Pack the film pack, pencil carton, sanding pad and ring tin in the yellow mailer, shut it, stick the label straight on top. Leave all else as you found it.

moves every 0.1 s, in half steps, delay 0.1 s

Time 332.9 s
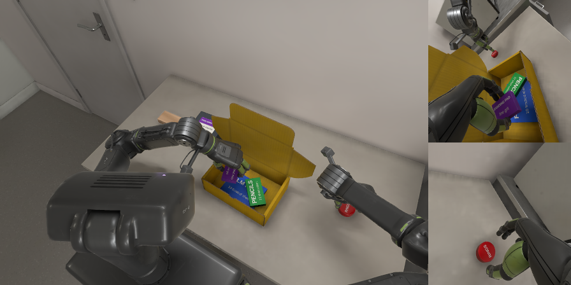C553 R589702341501600500600499506065t515507624i524586626m506587625r490540566l478539559e588625273 L500690366506599515403502526043t515483624i524426625m507426625r490458556l478458551e410677386

hold
R499498498
hold
hold
R496498500 L496498501
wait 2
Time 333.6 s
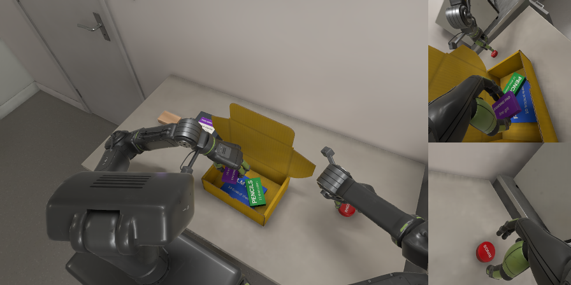C553 R588702341501600500600499506065t515507624i524586626m506587625r490540566l478539559e588625273 L500690366506599515403502526043t515483624i524426625m507426625r490458556l478458551e410677386

hold
R499514503 L498516501
R499530507e502524514 L496536501
R499536507e504536511 L496554501
R499534503t500506500i500495500m500494500e504532509 L497562499
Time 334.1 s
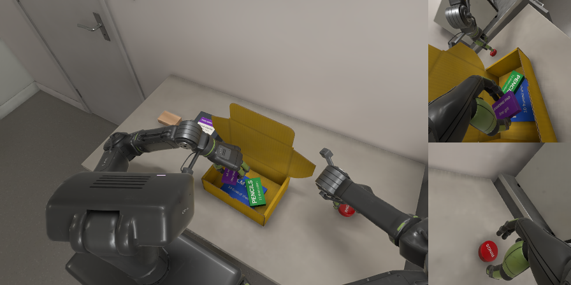C553 R588707342501600500600499506065t515507624i524586626m506587625r490540566l478539559e589629275 L499696367506599515403502526043t515483624i524426625m507426625r490458556l478458551e407680384

R500528500t500512500i500489500m500488500e501520508 L499556498
R497524499t500512500i500489500m500488500 L499544498
R497514499t500511500i500488500m500488500 L499532498
Rt500499500i500494500m500498500 L497522499t500490499i499506499m500504499r500499500
Rt501504499i499498499m500499499 L497512499t500497500i500502500m500502500
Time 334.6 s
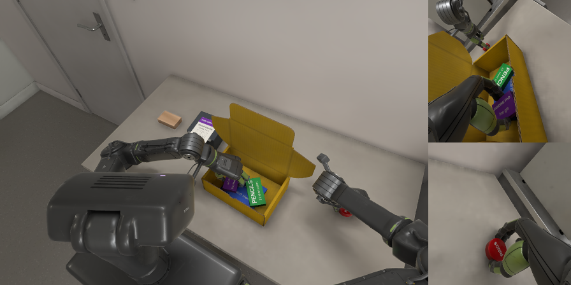C553 R588713343502600500600498506043t514516625i524575626m506574626r490540566l478539559e589632277 L499708367506599515403502526043t515483624i524426625m507426625r490458556l478458551e404685381

R499504498t502511498i499498498m500498498r500500497l501500497 Lt500501500i500499500m500499500r500501500
R499504498t502514498i499497499m500496499 L500500500t500503500i500497500m500497500r500501500
Ri500495499r500500497 Lt500504500i500495500m500495500
Rt501513498i499493499m500494499r500500497l501501497 L499496498t500505500i500494500m500493500r500500503l500502504
R499500498 L499490498t500502500m500495500r500501504l500501503
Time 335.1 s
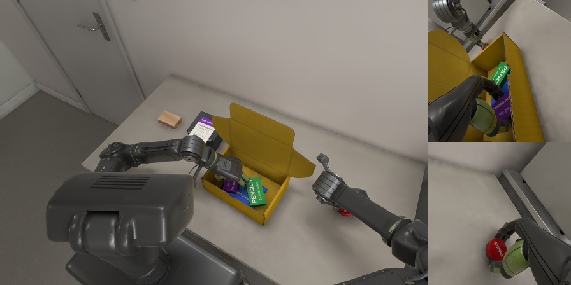C553 R588713343501600500600499506043t515518624i524575625m506575625r490540563l479539556e589633277 L499710367506599515403502526051t515488624i524421625m507421625r490458556l478458551e403685380

R499498498r500500497l500500498 L499476498r500501507l501502506
R499494496r500501497l500500498 L499460498l501501504
R499486496 L499440498r500500504l500500503
R499476498 L497428499r500500502l500500502
R499464498r500501498l500501498 L494422496r500500502
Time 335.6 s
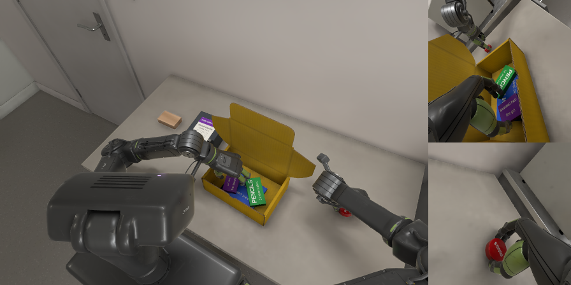C553 R588712343501600500600499505043t515517624i524575625m506575625r490540558l479540553e589631276 L499700367506599515403502526056t515489624i524418625m507418625r490460564l478460558e407680384

R497454499 L489424494
R497456499 L484442493l501500501
R497468499r499501499l500501499 L480462493
R497482499 L485482495
hold
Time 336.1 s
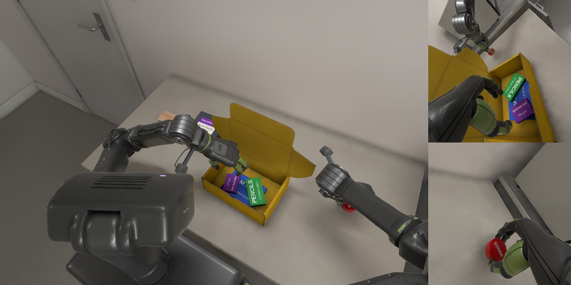C553 R588702343501600500600499506043t515517624i524575625m506575625r490542556l478541551e589628274 L496685366506599515403502526056t515489624i524418625m507418625r490460566l479461560e408674387

R500498500r500502500 L499498498
L499498498
hold
hold
R484486491502500499500 L490488508495494498500t500488500i500512500m500512500
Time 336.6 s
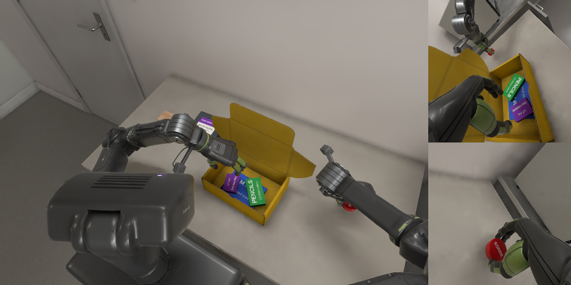C553 R588702343501600500600499506043t515517624i524575625m506575625r490543556l478542551e589628274 L496685365506599515403502526056t515489624i524418625m507418625r490460566l479461560e408674387

R465474484503500501500 L483476522490486497500
R442462478503500501500 L472462537485480495500t500489500i500512500m500512500
R425458474503498501500 L465452546480476493500t500490500m500510500
R412462473 L463448552478472494500t500492500i500505500m500505500
R406468475502498499500 L463448552478472494500t500496500i500504500m500504500
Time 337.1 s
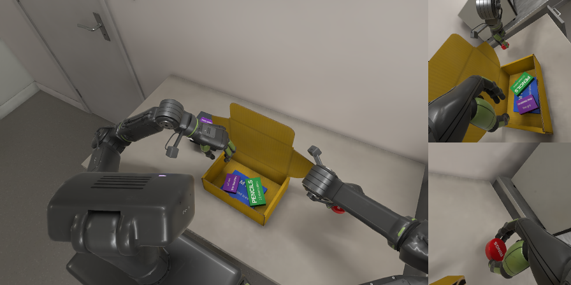C553 R573694337501600503600499506043t515517624i524575625m506575625r490543556l478542551e588624273 L489675375509600501401509506023t515472625i524433625m507435625r490460566l479461560e399670387

R403474489e477472556 L463448552478472494500i500502500
R403480505499498498500 L464450551478472494500t501494498i499503499m499504499r500500499l500500499
R405484527e452464595 L468454549478472494500t500497499m500501499r500501500l500501500
R411490542498500501500e436464599 L472460548478472494500t500500501i500501500m500499500l500500501
R415490551498502501500t500513499i500494500e430470595 L479466545478472494500t500502501l500500501
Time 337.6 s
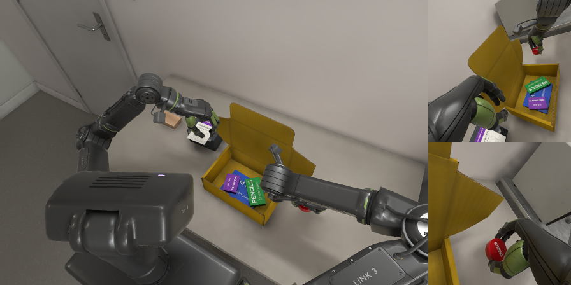C553 R548689341502600503600498508043t515517624i524575625m506575625r490543556l478542551e577615294 L481662389517597484403513478016t515468624i523437625m506437624r490460566l479461560e389664385

R417492555498502501500e423468587 L486474540479472496500m500499501
R419492556498502501500e420474580 L492478538479472496500r500499500
R420492554e424488569 L497484536479472496500
R420492554498502501500e428502563 L500488532477472496500
R427494549 L501492530477472496500
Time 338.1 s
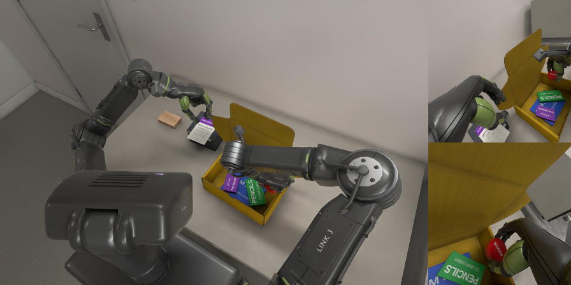C553 R525688356502600500600498506043t514518625i524575626m506575625r490543556l478542551e557611315 L479657399527591469413509451018t515469624i524437625m506436625r490460566l479461560e388663385

R447506534 L502494525477472496500
R473516517 L501496519477472496500
R491514506 L502498514478472498500
L501500513478472498500
L501502513477472496500
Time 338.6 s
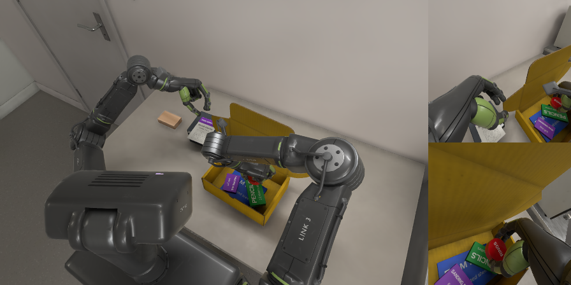C553 R517690361502600500600498505043t514518625i524575626m506575625r490543556l478542551e549614321 L479657405539582458429498429018t515469624i524437625m506436625r490460566l479461560e387663384

L498502512477472496500
L498500512477472496500
L501500513477474496500
L501500513477474496500
L502502510478474498500
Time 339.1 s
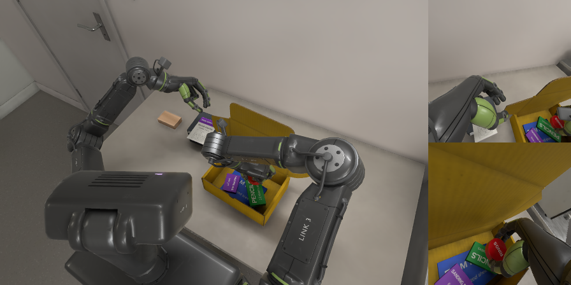C553 R517690361502600500600498505043t514518625i524575626m506575625r490543556l478542551e549614321 L479657409553571453449482416018t515469624i524437625m506436625r490460566l479461560e385664383

L500500506482480499500
L499500503488486498500
L500498500
L501498497498498501500
hold
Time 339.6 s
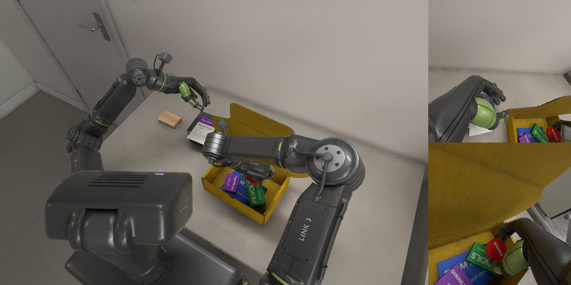C553 R517690361502600500600498505043t514518625i524575626m506575625r490543556l478542551e549614321 L479658410559565453459474413018t515469624i524437625m506436625r490460566l479461560e384664383

hold
hold
Rt502513498m500493499
R500498496 L502496495
L503496492
hold
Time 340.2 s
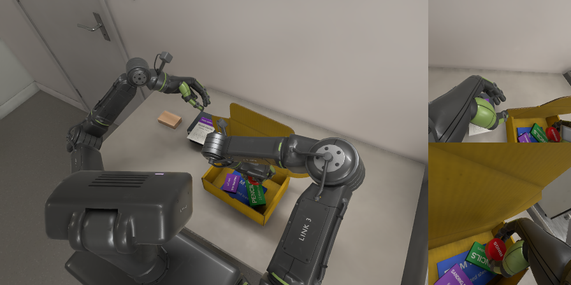C553 R517690361502600500600498505043t515518625i524575626m506575626r490543556l478542551e550614321 L480657410559565453459474413018t515469624i524437625m506436625r490460566l479461560e385664383

hold
hold
R502512499
R501528502
R500544500
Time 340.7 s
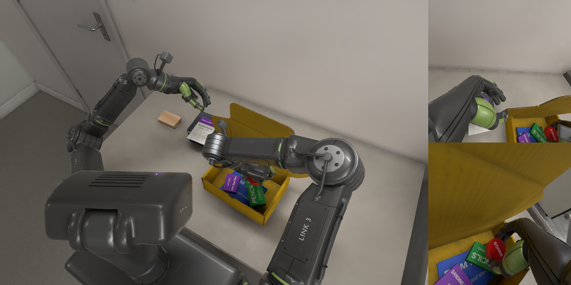C553 R517693362502600500600498505043t515518625i524575626m506575626r490543556l478542551e549615322 L480657410559566453459474413018t515469624i524437625m506436625r490460566l479461560e385664383

R499552498
R501544497 L501498497
R501532497
R501522497
R500516496t500510498i499495499m500495499
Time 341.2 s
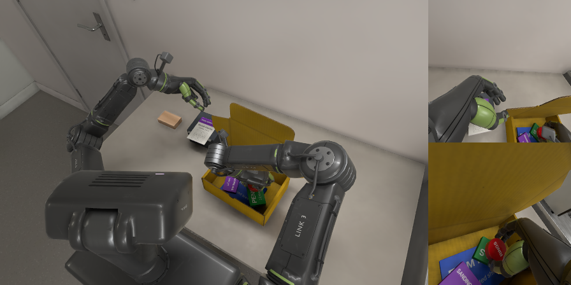C553 R517704362502600500600498505043t515518625i524575626m506575626r490543556l478542551e548622325 L480658410559566453459474413018t515469624i524437625m506436625r490460566l479461560e385664383

R501510497t500503500i500498500m500498500
Rt500499500i500501500m500501500
Rt500497500i500503500m500503500
Rt500496500i500505500m500505500
Rt500493500i500508500m500508500r500498503l500499504
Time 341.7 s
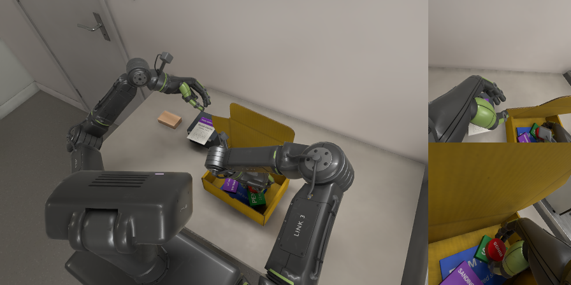C553 R517706362502600500600498505049t515514625i524578626m506578626r490543556l478542551e548623325 L480658410559566453459474413018t515469624i524437625m506436625r490460566l479461560e385664383

Rt500495500i500505500m500506500r500499503l500499503
Rt500498500m500503500r500498506l501498505
R501496497r500499504l501499502
R499480498r500500503l500500502
R499460496i499500500r500500502l500500502
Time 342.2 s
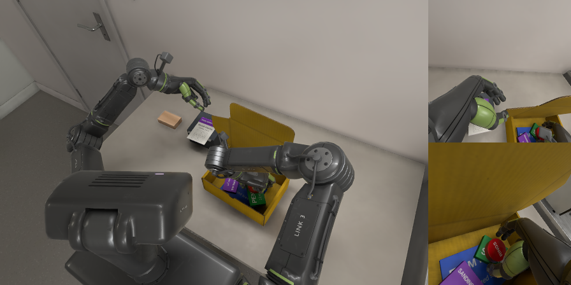C553 R517704362502600500600498505059t515510625i524583626m506584626r490541562l478540556e548622325 L480658410559565453459474413018t515469624i524437625m506436625r490460566l479461560e385664383

R500438496r500500502
R501424497t500505500i500495500m500493500r500499503l501499503
R501418497t500511500i500489500m500487500
R501418497t500511499i500489499m500487499
R499432498t500511499i500487499m500487499
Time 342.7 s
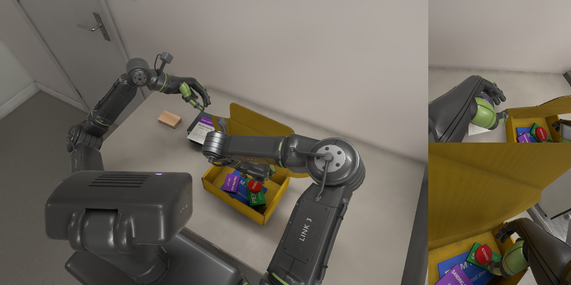C553 R517685362502600500600498505039t515519625i524574626m506572626r490540566l479539559e550611320 L480658410559565453458474413018t515469624i524437625m506436625r490460566l479461560e385664383

R499452498t500510500i500494500m500494500
R501476497t500508500i500496500m500495500
R501490497t500503500i500496500
Ri500499500m500499500
Rt500504499i500497499m500497499r500500499l500500499
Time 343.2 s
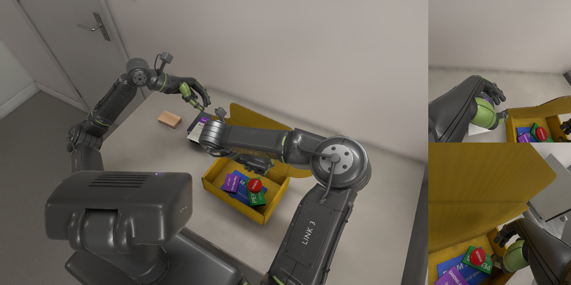C553 R517679362502600500600498505021t515528624i524565625m506564625r490540566l479539559e550608318 L480658410559565453459474413018t515469624i524437625m506436625r490460566l479461560e385664383

Rt500499500i500501500m500499500r500499500l500501500 B499500501
Rt500504499i500498500m500498499r500500499 B492496510
Rt501508498i499496499m500497499r500500497l500501498 B479490525
Rt501511497i499494498m500495498l501500497 B465483542
Rt500496501i500502501m500502501r500500502l500499501 B455479553
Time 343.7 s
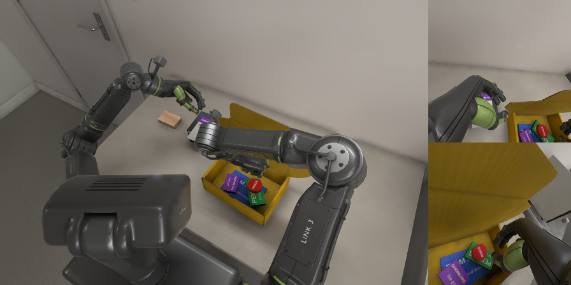C553 R511679358502600500599498512008t516537622i523560624m506559624r490540563l479540557e546608315 L470658403562565456464473410018t515469624i524437625m506436625r490460566l479461560e376664369

R498494486t499493502i501503501r500500502l500500502 B451476559
Rr500500502l500500502 B452477557
B459480550
B471486535
B486493518
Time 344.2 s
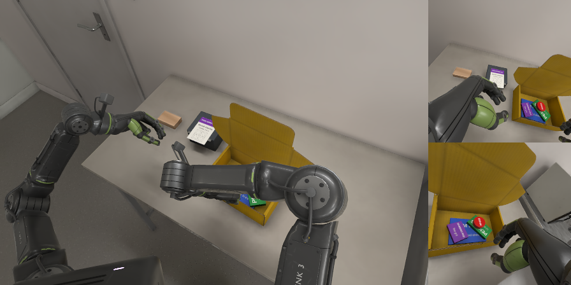C553 R493678337502600501595498531018t515530624i524563625m506563625r490540566l479539559e536608305 L444657374569566470482475405018t515469624i524437625m506436625r490460566l479461560e359664326

R502504510498500501500
hold
hold
hold
hold
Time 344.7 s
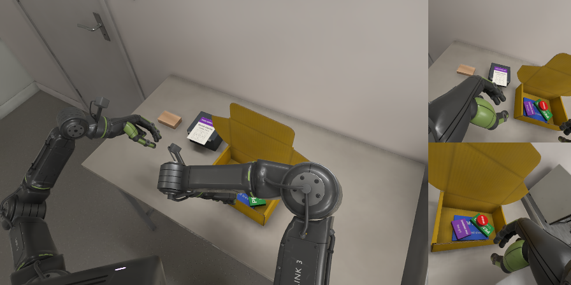C553 R492679340502600500595498532018t515530624i524563625m506563625r490540566l479539559e535608305 L444658376569565469483474405018t515469624i524437625m506436625r490460566l479461560e359664325

R503494490
hold
hold
hold
R523490497504498505500 L516498513500504500500
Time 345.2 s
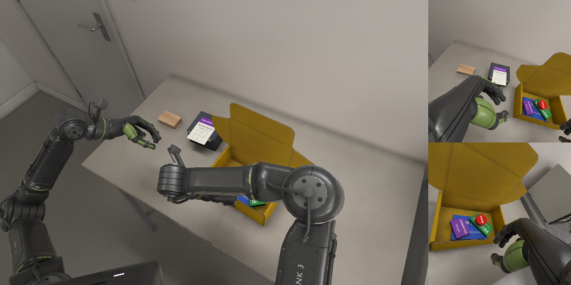C553 R492679339502600500595498532018t515530624i524563625m506563625r490540566l479539559e535608305 L444658375569565470483474405018t515469624i524437625m506436625r490460566l479461560e359664324

R545482495511494511500 L535496527500506500500
R573472494518490519500 L555494547500510500500
R594466497522488523500 L570494562502514499500
R603462498523488525500 L577496568503514501500
R601462498523488525500 L576498571501514502500
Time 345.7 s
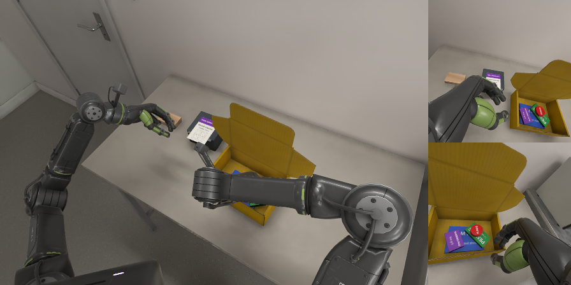C553 R511672339484597516591509540018t515530624i524563625m506563625r490540566l479539559e563607289 L458657389566566462473474407018t515469624i524437625m506436625r490460566l479461560e377663337

R599460499523486525500 L572496572500514500500
R599460499523486525500 L571496570502514499500
R596464502520488524500 L569498565502514499500
R591468507520490524500 L567500559502512499500
R591472513520490524500e546554400 L555508536502508499500
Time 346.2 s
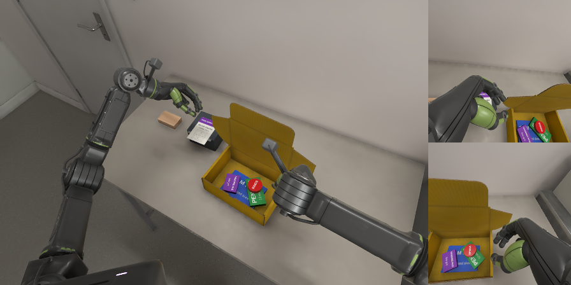C553 R536662341460586531582520553018t515530624i524563625m506563625r490540566l479539559e589620258 L477657407560565453460474412018t515469624i524437625m506436625r490460566l479461560e405651347

R595476518523488525500e532552407 L540518510
R596482524523488525500 L521516498
R592490530523490525500
R563502533518492519500
R525514529511496511500
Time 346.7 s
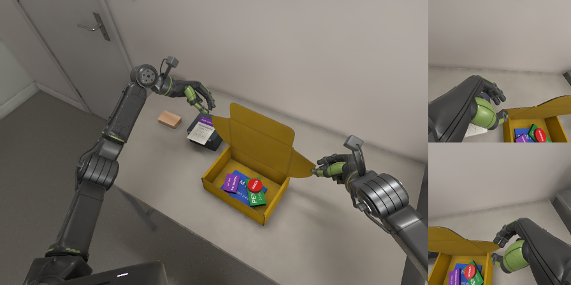C553 R560658349439568541571525565018t515530624i524563625m506563625r490540566l479539559e594632240 L484660408559566453459474413018t515469624i524437625m506436625r490460566l479461560e410651347

R497514519504498505500
R492506507
hold
hold
hold
